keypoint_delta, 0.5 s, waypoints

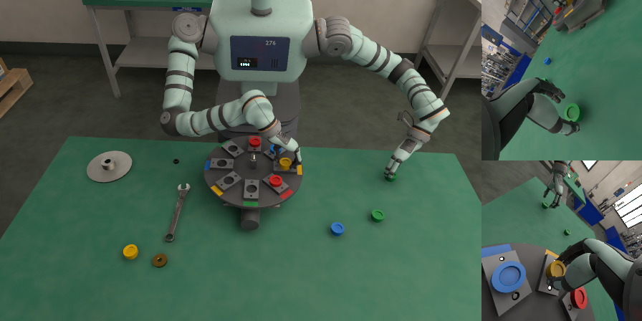R 130 707 708, 0 100 0, 91 0 -41, 29, tips 13 17 105, 18 58 105, 4 58 105. L 478 779 744, 0 100 1, 70 0 72, 51, tips 12 -7 105, 18 -71 106, 4 -71 105. Base. Camera 822, 0 70 71, 100 1 0

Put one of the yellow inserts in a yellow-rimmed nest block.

R500507500513499494486500506t502521495i500487496m500494498 L500500500503500503497500497t500500500i500500500m500500500 B500500500
